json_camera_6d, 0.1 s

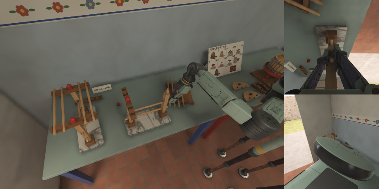R 194 32 844, -40 69 60, 34 72 -61, 11. Base. Camera 1590, 0 -64 -76
{"arm": {"position": [0.194, 0.032, 0.844], "rotation": [0.853, 0.039, 0.520, 0.337, 0.719, -0.607], "gripper": 0.011}, "base": [0.000, 0.000, 0.000]}

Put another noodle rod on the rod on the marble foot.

{"arm": {"position": [0.194, 0.032, 0.844], "rotation": [0.853, 0.039, 0.520, 0.338, 0.718, -0.609], "gripper": 0.027}, "base": [0.000, 0.000, 0.000]}
